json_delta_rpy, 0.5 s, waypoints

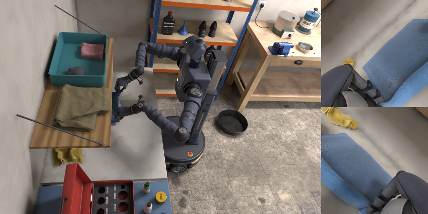R 563 19 854, 25 9 -96, 91 31 26, 0, tips 13 40 125, 18 48 125, 4 52 125, -13 47 122, -28 49 109. L 560 264 854, 25 -4 -97, -96 14 -26, 0, tips 14 -38 125, 22 -53 127, 4 -52 126, -12 -47 121, -27 -49 110. Base. Camera 567 1384 2204, -16 -66 -73, -99 10 13

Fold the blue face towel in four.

{"right": {"position": {"x": -1.1, "y": -0.8, "z": 0.4}, "rotation": {"roll": -0.2, "pitch": -0.3, "yaw": -0.3}, "thumb": {"thumb_x": 4.3, "thumb_y": 23.4, "thumb_z": -9.3}, "index": {"index_x": 1.4, "index_y": -11.7, "index_z": -4.7}, "middle": {"middle_x": 0.4, "middle_y": -5.5, "middle_z": -2.5}, "ring": {"ring_x": 0.0, "ring_y": -0.2, "ring_z": -0.1}, "little": {"little_x": 0.1, "little_y": 0.0, "little_z": 0.0}}, "left": {"position": {"x": -1.1, "y": -0.4, "z": 0.2}, "rotation": {"roll": 0.2, "pitch": 0.0, "yaw": -0.2}, "thumb": {"thumb_x": 3.2, "thumb_y": -26.7, "thumb_z": -10.9}, "index": {"index_x": -2.3, "index_y": 15.0, "index_z": -6.2}, "middle": {"middle_x": 0.5, "middle_y": 7.9, "middle_z": -3.9}, "ring": {"ring_x": 0.0, "ring_y": -0.2, "ring_z": -0.3}, "little": {"little_x": 0.1, "little_y": 0.0, "little_z": 0.0}}, "base": {"forward": -102.8, "left": 0.0, "turn_left": -0.1}}
